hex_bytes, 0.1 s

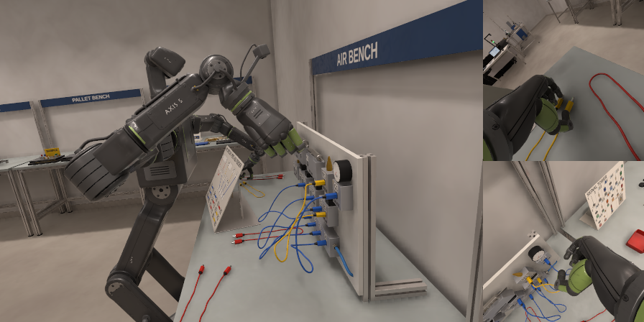R 96 139 621, 44 72 55, 46 34 -82, 14, tips 17 27 106, 17 67 108, 6 44 74, -10 40 66, -21 39 60. L -43 531 1589, -7 99 8, 98 8 -20, 18, tips 17 -24 106, 17 -69 108, 6 -43 74, -9 -41 66, -22 -39 60. Base. Camera 554, -3 25 97, 99 11 0

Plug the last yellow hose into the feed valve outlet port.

800800800800800800DAE8008008008008008008008008008008008008008008008387EA84B7E48037EFD1E800800800800800800800800800800800800800800800800800800
